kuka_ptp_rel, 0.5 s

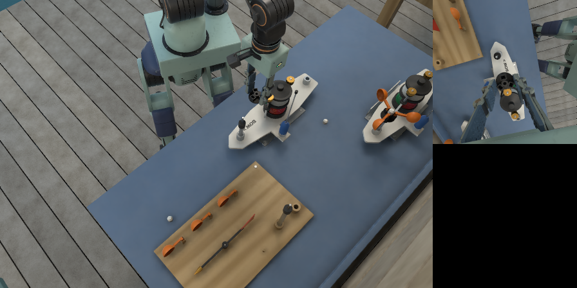R joints -2 -2 18 124 1 58 85, 343 116 227, 0 0 -100, -91 -41 0, 39. Torso joints 378. Base. Camera 852 -168 1004, -45 15 -88, 31 95 0

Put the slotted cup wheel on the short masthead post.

PTP_REL {A1 3.47, A2 3.68, A3 -4.07, A4 0.50, A5 -1.18, A6 -4.03, A7 -7.11}
GRIP(29.5)
